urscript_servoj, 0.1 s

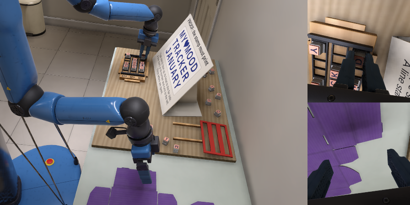R joints 33 -2 111 3 -94 -10, 417 -419 126, 24 -10 -97, 37 93 0, 94. L joints 4 35 49 -3 -90 -113, 602 262 64, -11 4 -99, 94 -33 -12, 17. Torso joints 772. Base. Camera 198 -880 839, 30 68 -67, 95 -30 12
servoj([0.5699, -0.0359, 1.9445, 0.0488, -1.6487, -0.1785]) # right
rq_move(0) # right
servoj([0.0674, 0.6062, 0.8501, -0.0478, -1.5661, -1.9769]) # left
rq_move(208) # left
set_torso([0.772])
set_base([0.000, 0.000, 0.0000])

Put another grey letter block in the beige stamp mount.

servoj([0.0673, 0.6097, 0.8305, -0.0482, -1.5484, -1.9759]) # left
rq_move(255) # left
